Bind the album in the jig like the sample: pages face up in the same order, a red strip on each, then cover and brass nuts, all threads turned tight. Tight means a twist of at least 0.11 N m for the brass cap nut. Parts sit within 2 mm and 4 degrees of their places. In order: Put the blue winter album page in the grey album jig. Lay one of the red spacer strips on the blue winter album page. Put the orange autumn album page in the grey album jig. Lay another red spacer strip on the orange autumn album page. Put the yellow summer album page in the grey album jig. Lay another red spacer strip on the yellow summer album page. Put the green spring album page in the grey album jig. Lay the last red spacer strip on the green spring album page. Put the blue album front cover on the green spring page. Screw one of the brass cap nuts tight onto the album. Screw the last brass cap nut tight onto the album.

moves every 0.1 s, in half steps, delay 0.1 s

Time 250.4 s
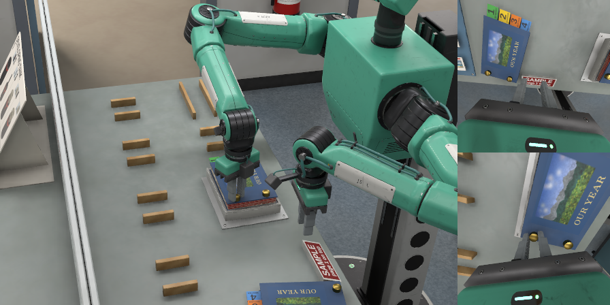C534 R510775603500600499577500563019e489696692 L547753550500600500480500598030e626704499

hold
hold
R501498504500512500500
R501498504500522500500
R501498504500518500500
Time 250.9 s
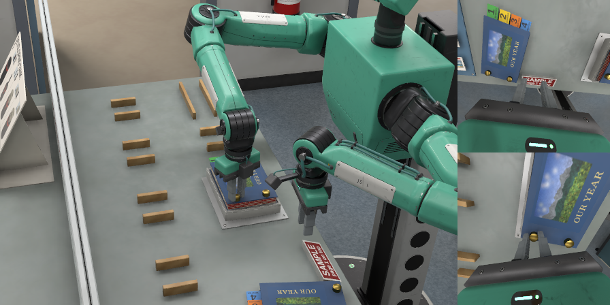C534 R510775604500600499581500558019e489695692 L547753550500600500480500598030e626704499

hold
hold
R503498501500500500512
hold
hold
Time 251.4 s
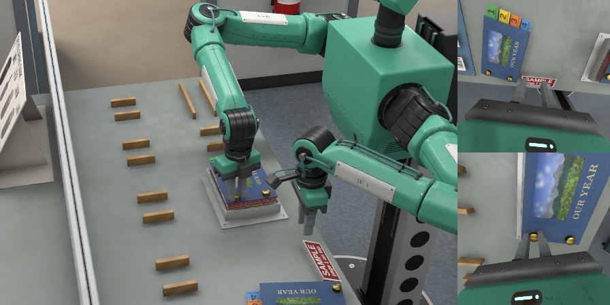C534 R510775604500600499584500554026e489695692 L547753550500600500480500598030e626704499

hold
hold
R501494504
R501488504
R499480504500498500500
R499470509500496500540
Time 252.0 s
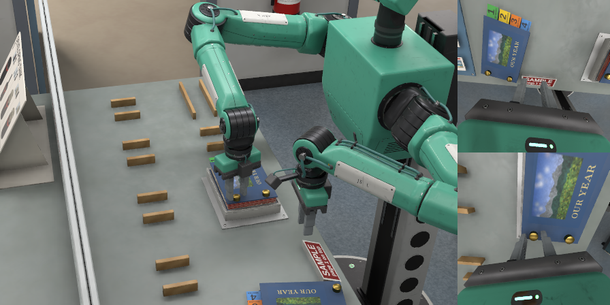C534 R510773604500600500584500554030e489694692 L547753550500600500480500598030e626704499

R498456518500488500540
R495444529500480500540
R490432544500470500522
R487428553500462500500
R486432556500460500500
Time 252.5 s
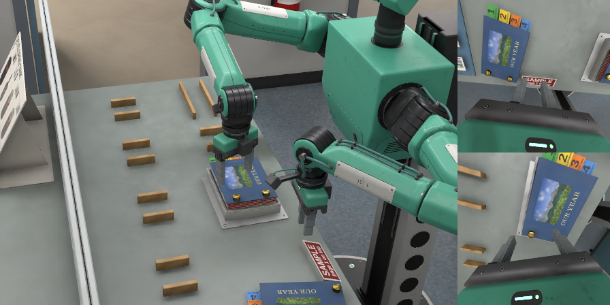C534 R508760611500600500573500568080e488689699 L547753550500600500480500598030e626704499

R488442551500464500500
R492458537500474500500
R495470523500484500500
R498486513500492500500
hold
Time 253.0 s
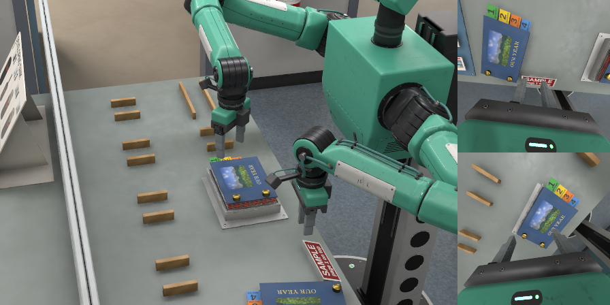C534 R505748620500600500554500584080e488684712 L547753550500600500480500598030e626704499

hold
hold
hold
hold
hold
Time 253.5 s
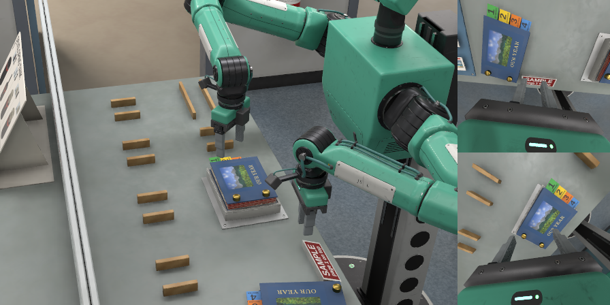C534 R505748620500600500554500584080e488684712 L547753550500600500480500598030e626704499

hold
hold
hold
hold
hold
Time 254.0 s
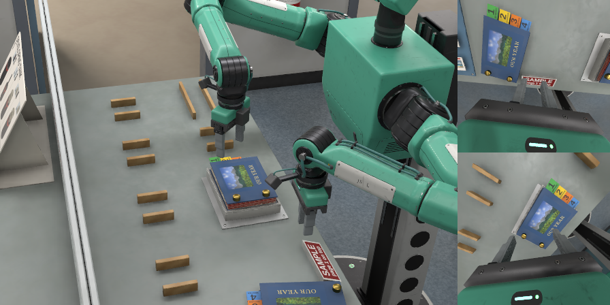C534 R505748620500600500554500584080e488684712 L547753550500600500480500598030e626704499

done
